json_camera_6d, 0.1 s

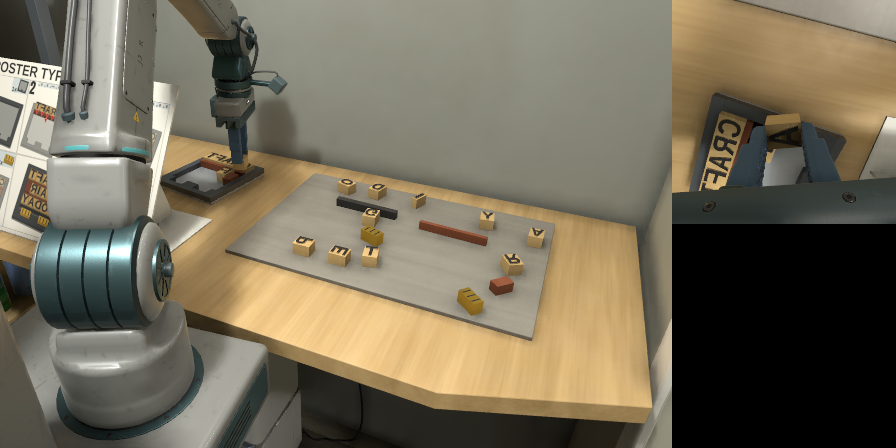R -192 -140 1057, -1 86 50, -11 50 -86, 29. Base. Camera 503, 2 -86 -51
{"arm": {"position": [-0.192, -0.140, 1.057], "rotation": [0.993, 0.070, -0.092, -0.114, 0.499, -0.859], "gripper": 0.029}, "base": [0.000, 0.000, 0.000]}

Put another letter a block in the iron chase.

{"arm": {"position": [-0.231, -0.148, 1.089], "rotation": [0.923, 0.204, -0.325, -0.384, 0.467, -0.797], "gripper": 0.025}, "base": [0.000, 0.000, 0.000]}
